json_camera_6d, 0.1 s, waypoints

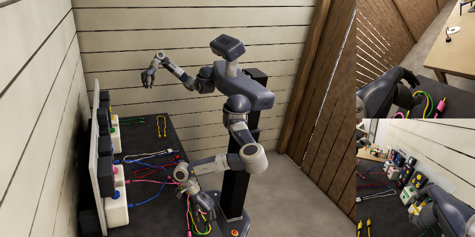R -199 -220 1707, -6 98 17, -59 10 -80, 24, tips 15 27 124, 24 66 125, 6 67 126, -10 40 66, -21 39 59. L 105 445 1084, -4 93 37, -91 -19 37, 24, tips 15 -27 125, 24 -66 126, 6 -66 125, -10 -41 66, -22 -39 59. Base. Camera 1014, 2 -86 -51
{"right": {"position": [-0.199, -0.220, 1.707], "rotation": [0.809, 0.149, -0.569, -0.585, 0.105, -0.804], "gripper": 0.024, "thumb": [0.015, 0.027, 0.124], "index": [0.024, 0.066, 0.125], "middle": [0.006, 0.067, 0.126], "ring": [-0.010, 0.040, 0.066], "little": [-0.021, 0.039, 0.059]}, "left": {"position": [0.105, 0.445, 1.084], "rotation": [-0.410, 0.317, -0.855, -0.911, -0.188, 0.367], "gripper": 0.024, "thumb": [0.015, -0.027, 0.125], "index": [0.024, -0.066, 0.126], "middle": [0.006, -0.066, 0.125], "ring": [-0.010, -0.041, 0.066], "little": [-0.022, -0.039, 0.059]}, "base": [0.000, 0.000, 0.000]}

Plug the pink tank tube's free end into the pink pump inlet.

{"right": {"position": [-0.199, -0.219, 1.707], "rotation": [0.803, 0.152, -0.576, -0.593, 0.110, -0.797], "gripper": 0.024, "thumb": [0.015, 0.027, 0.124], "index": [0.024, 0.065, 0.125], "middle": [0.006, 0.066, 0.125], "ring": [-0.010, 0.040, 0.066], "little": [-0.021, 0.039, 0.059]}, "left": {"position": [0.110, 0.456, 1.088], "rotation": [-0.439, 0.307, -0.844, -0.897, -0.204, 0.392], "gripper": 0.024, "thumb": [0.015, -0.027, 0.125], "index": [0.023, -0.065, 0.125], "middle": [0.006, -0.066, 0.125], "ring": [-0.010, -0.041, 0.065], "little": [-0.021, -0.039, 0.059]}, "base": [0.000, 0.000, 0.000]}
